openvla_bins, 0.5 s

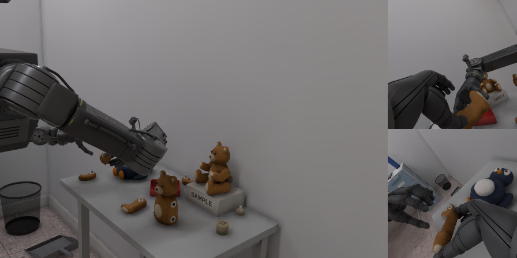R -310 100 1276, -91 38 -18, -8 26 96, 81, tips 13 -4 105, 18 90 104, 2 88 105, -11 82 102, -23 82 89. L -351 61 1284, 77 64 -5, -64 75 -20, 52, tips 13 -7 104, 18 -71 105, 3 -72 105, -10 -72 102, -23 -74 91. Base. Camera 562, 6 -97 -25

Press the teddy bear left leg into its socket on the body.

156 162 55 135 159 107 208 127 127 128 128 127 128 129 128 128 128 128 128 128 128 128 140 109 115 59 131 157 166 128 128 128 128 128 128 128 128 128 128 128 128 128 128 128 128 128 128
